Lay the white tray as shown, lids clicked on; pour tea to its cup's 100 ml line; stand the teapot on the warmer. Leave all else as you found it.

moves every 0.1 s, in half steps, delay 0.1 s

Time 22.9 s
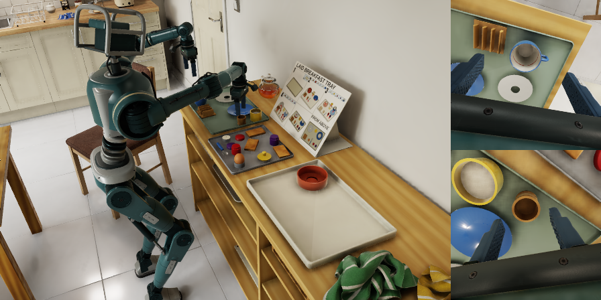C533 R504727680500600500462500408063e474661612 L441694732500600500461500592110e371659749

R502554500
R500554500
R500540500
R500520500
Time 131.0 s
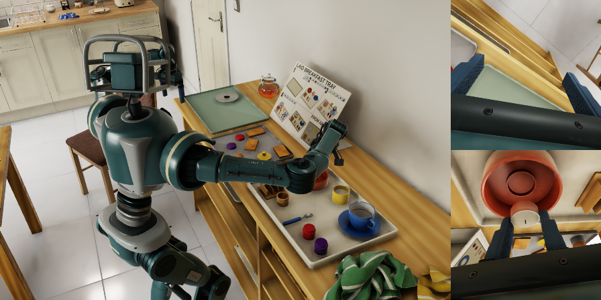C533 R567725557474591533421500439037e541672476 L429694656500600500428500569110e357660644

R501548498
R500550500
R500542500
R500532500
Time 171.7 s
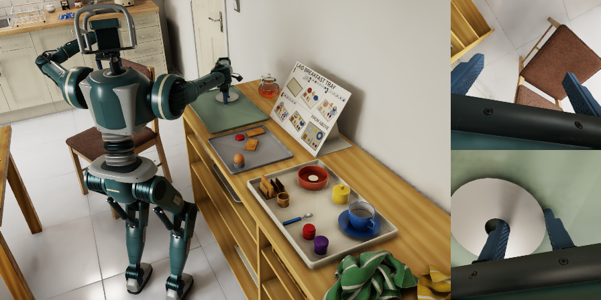C533 R485743743500600500487500401048e483674669 L337694741500600500406500534110e276660701

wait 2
R500486500
R498470499
R493444487500498500500
R487426474500496500500
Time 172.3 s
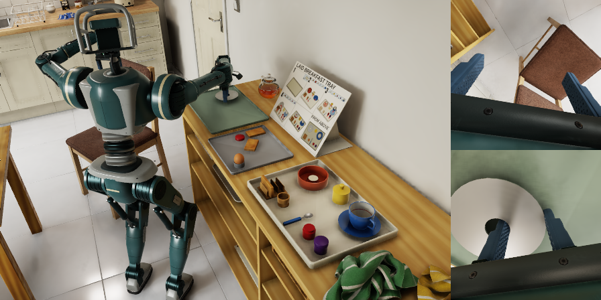C533 R485739742500600500488500401048e484673669 L337694741500600500406500534110e276660701

R483414465500496500500
R480418462500496500500
R483432465500496500500
R486450470498496500500
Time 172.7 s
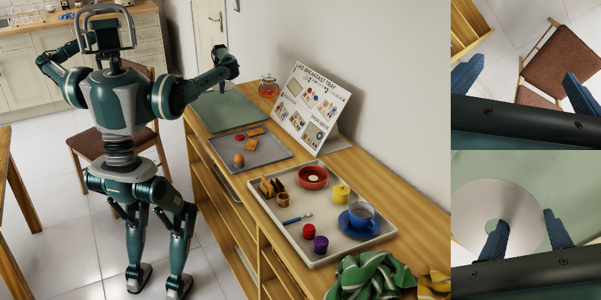C533 R481722735501600500491501400048e492663662 L337694741500600500406500534110e276660701

R492474484
hold
R500500500
R500500500
hold
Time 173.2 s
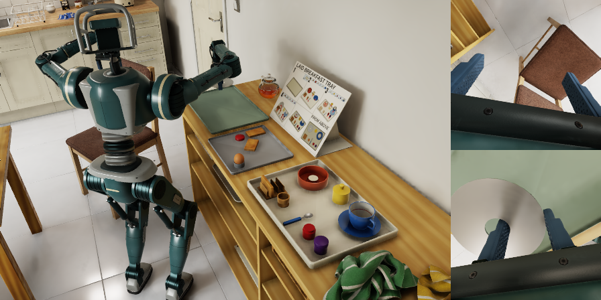C533 R480717732500600499492499400048e494660659 L337694741500600500406500534110e276660701

B499497495
B497493488
B494489479
B492485471
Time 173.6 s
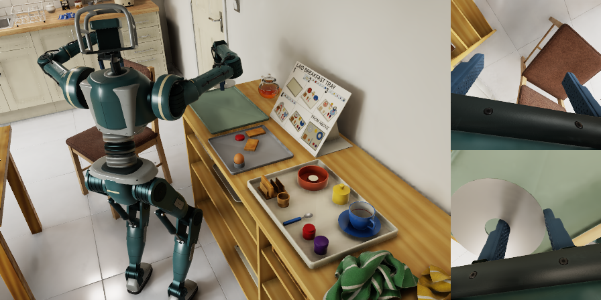C533 R482717730500600499491499400048e496660656 L340694741500600500406500535110e279660702

B490480463
B488476456
B487473450
B485470444
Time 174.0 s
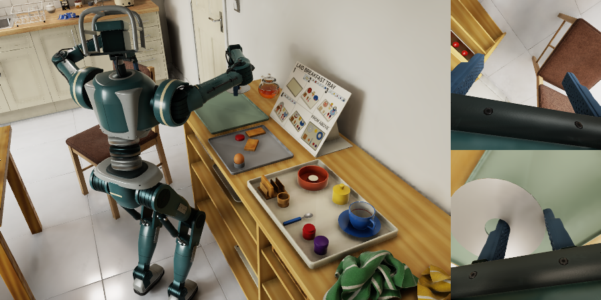C533 R503717708500600499478499402048e505660637 L363694737500600500411500546110e294660705

B483468439
B482466435
B481464432
B480463430
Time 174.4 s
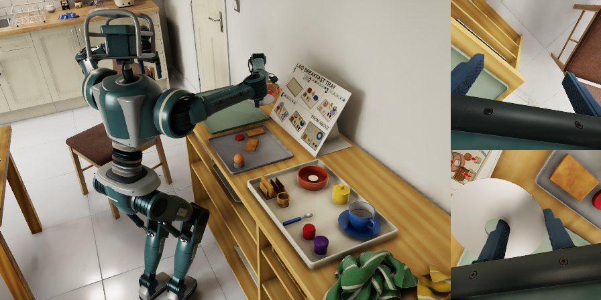C533 R529717672500600500461500408048e518660603 L396694726500600500421500562110e322660707

B480463430
B480464430
B481464432
B482465434
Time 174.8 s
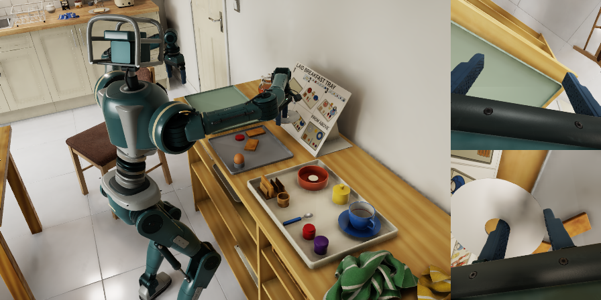C533 R549717626500600500442500418048e524660561 L430694706500600500436500577110e354660703

B483467438
B484470442
B485472448
B487475454
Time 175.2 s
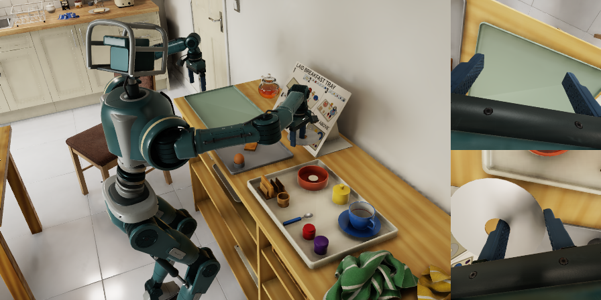C533 R558717588500600500430500429048e522660522 L454694686500600500449500586110e382660694

B490479461
B492484468
B494488476
B496492485
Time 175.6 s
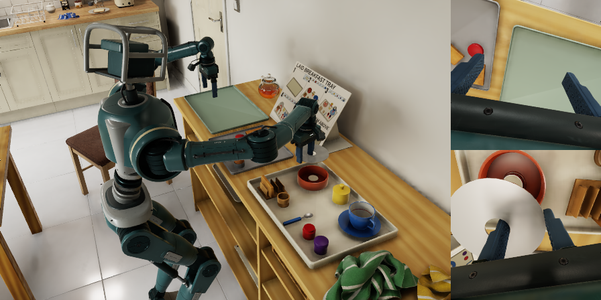C533 R560717556500600500421500438048e516660498 L470694667500600500461500592110e398660686

B499496494
hold
hold
hold
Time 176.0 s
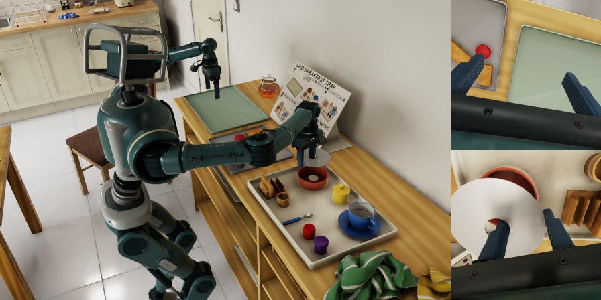C533 R560717552500600500420500440048e515660493 L472694665500600500463500593110e402660684

hold
hold
hold
R500524494
R503548489
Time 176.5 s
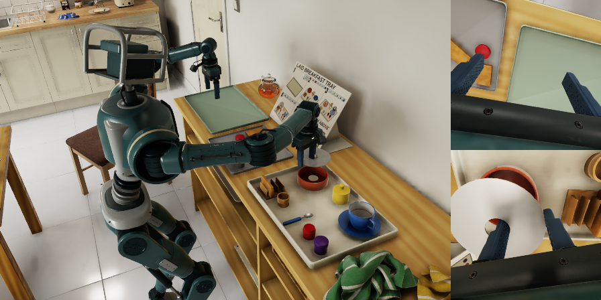C533 R560717552500600499420500440048e515660493 L472694665500600500463500593110e402660684

R503556487
R503548487502500500500
R502528491
R501510498
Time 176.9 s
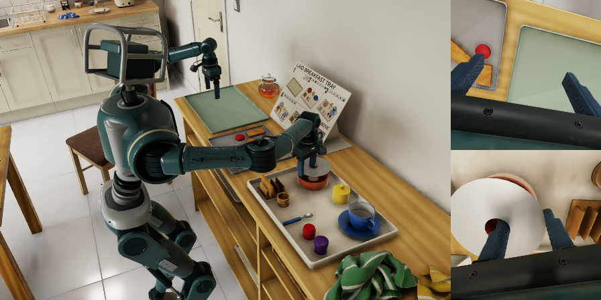C533 R561728550500600500420500440048e515665491 L472694665500600500463500593110e402660684

hold
hold
hold
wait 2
R500498502
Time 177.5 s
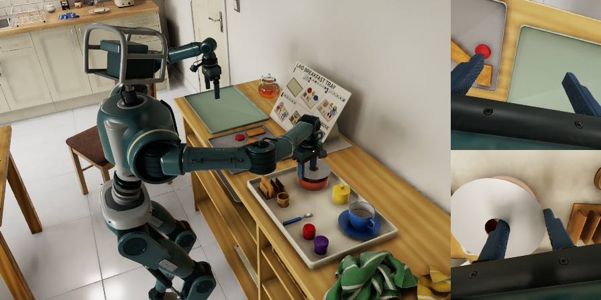C533 R561729549500600500420500440048e515666491 L472694665500600500463500593110e402660684

hold
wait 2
R498510500
R498520500
R500522498
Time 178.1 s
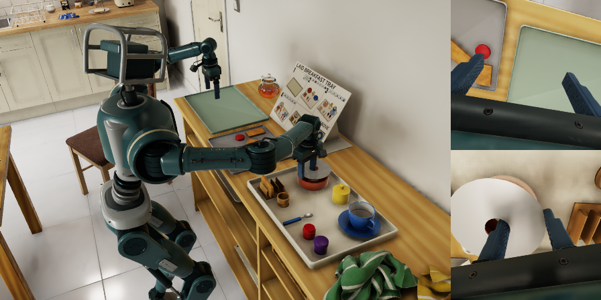C533 R561729550500600500420500440048e515666491 L472694665500600500463500593110e402660684

R500516500
R500514500
R500514500
hold
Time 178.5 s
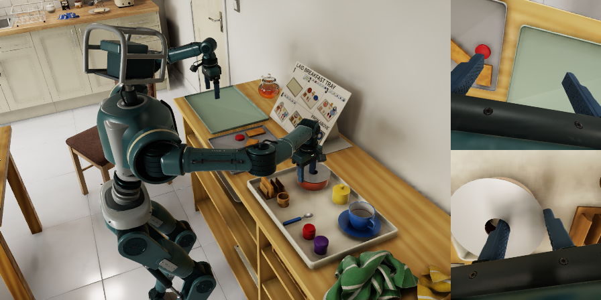C533 R561734550500600500420500440048e515668491 L472694665500600500463500593110e402660684

R500502500
hold
hold
R500500500500500500517
hold
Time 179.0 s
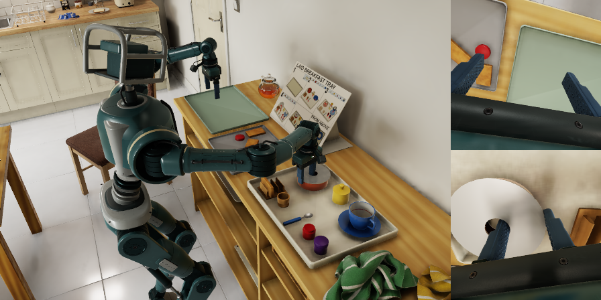C533 R561735549500600500420500440048e515668491 L472694665500600500463500593110e402660684

hold
hold
hold
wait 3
R500482500
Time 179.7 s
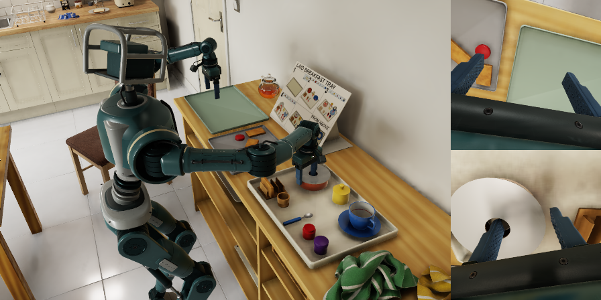C533 R561735549500600500420500440065e515668491 L472694665500600500463500593110e402660684

R493466506500498500496
R459460527500490500500
R422466551500482500500
R401472565500476500500
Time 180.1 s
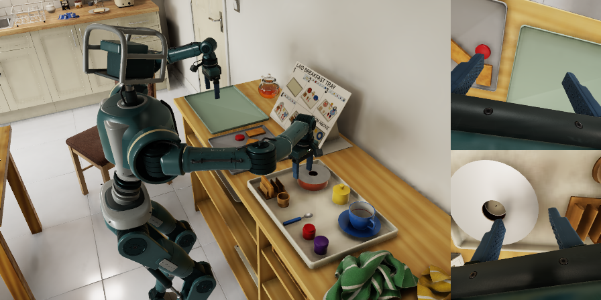C533 R555728553500600500423500436061e515666491 L472694665500600500463500593110e402660684

R394476568500476500500
R392482571500476500500
R392486571499476502500
R392494571499476502500e501486553
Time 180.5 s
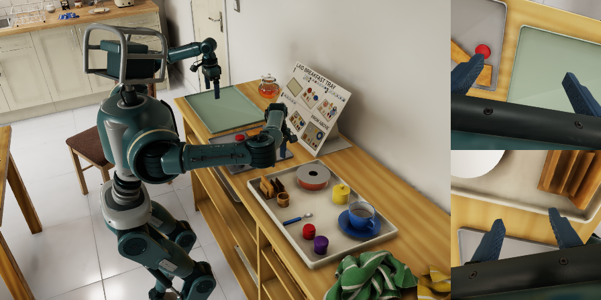C533 R533724568501600500436501423061e515662494 L472694665500600500463500593110e402660684

R392500571500476502500
R394506570500476502500
R397508567500476502500
R415510555500480500500
